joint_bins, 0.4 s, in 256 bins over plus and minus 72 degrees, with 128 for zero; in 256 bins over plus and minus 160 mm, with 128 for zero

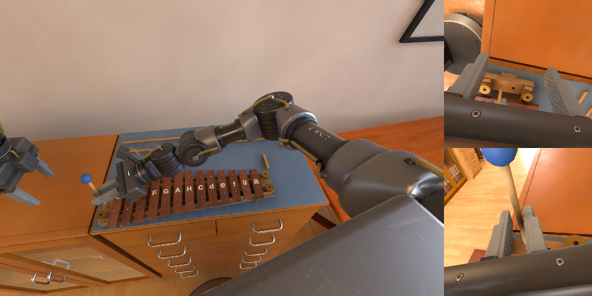R joints 73 12 -105 93 0 6 -110, 469 185 1044, -3 97 -25, 100 3 0, 15. L joints 117 37 -120 107 -71 16 51, 515 293 1097, 0 0 -100, 96 -27 0, 70. Torso joints 830. Base. Camera 122 -30 1522, 60 -25 -76, -39 -92 0

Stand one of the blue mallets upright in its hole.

128 133 128 132 128 129 127 36 128 128 128 128 128 128 128 162 128 128 128 128
